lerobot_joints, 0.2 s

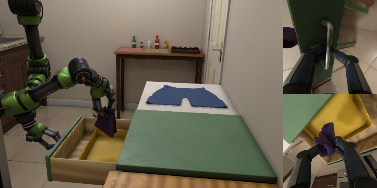R joints -27 12 106 30 -74 145, 521 77 200, 10 18 -98, -42 -89 -21, 0, tips 0 -13 144, 12 3 147, -12 3 146. L joints -70 -24 108 -20 -81 81, 314 38 37, 86 13 -50, -49 -7 -87, 0, tips 0 1 141, 12 -2 144, -12 -2 145. Torso joints 589. Base. Camera 930 -904 647, -24 92 -32, 97 26 2
{"right_j1.pos": -26.6, "right_j2.pos": 11.5, "right_j3.pos": 106.2, "right_j4.pos": 29.8, "right_j5.pos": -74.5, "right_j6.pos": 145.0, "right_grip.pos": 0, "right_thumb_x.pos": 0.0, "right_thumb_y.pos": -12.7, "right_thumb_z.pos": 143.7, "right_index_x.pos": 11.5, "right_index_y.pos": 2.7, "right_index_z.pos": 146.5, "right_middle_x.pos": -11.5, "right_middle_y.pos": 3.3, "right_middle_z.pos": 146.3, "left_j1.pos": -70.1, "left_j2.pos": -23.6, "left_j3.pos": 108.2, "left_j4.pos": -20.1, "left_j5.pos": -81.3, "left_j6.pos": 81.2, "left_grip.pos": 0, "left_thumb_x.pos": 0.0, "left_thumb_y.pos": 0.6, "left_thumb_z.pos": 140.8, "left_index_x.pos": 11.5, "left_index_y.pos": -2.0, "left_index_z.pos": 144.4, "left_middle_x.pos": -11.5, "left_middle_y.pos": -1.6, "left_middle_z.pos": 144.6, "t1.pos": 589.1, "forward.pos": 0.0, "left.pos": 0.0, "turn_left.pos": 0.0}

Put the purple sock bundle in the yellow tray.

{"right_j1.pos": -29.3, "right_j2.pos": 8.1, "right_j3.pos": 100.2, "right_j4.pos": 32.2, "right_j5.pos": -66.0, "right_j6.pos": 133.7, "right_grip.pos": 0, "right_thumb_x.pos": 0.0, "right_thumb_y.pos": 16.5, "right_thumb_z.pos": 126.5, "right_index_x.pos": 11.5, "right_index_y.pos": -22.7, "right_index_z.pos": 131.5, "right_middle_x.pos": -11.5, "right_middle_y.pos": -21.7, "right_middle_z.pos": 131.3, "left_j1.pos": -70.7, "left_j2.pos": -23.8, "left_j3.pos": 108.5, "left_j4.pos": -20.1, "left_j5.pos": -81.6, "left_j6.pos": 81.7, "left_grip.pos": 0, "left_thumb_x.pos": 0.0, "left_thumb_y.pos": -20.1, "left_thumb_z.pos": 127.0, "left_index_x.pos": 11.5, "left_index_y.pos": 18.2, "left_index_z.pos": 132.1, "left_middle_x.pos": -11.5, "left_middle_y.pos": 18.6, "left_middle_z.pos": 132.1, "t1.pos": 589.2, "forward.pos": 0.1, "left.pos": 0.0, "turn_left.pos": 0.0}
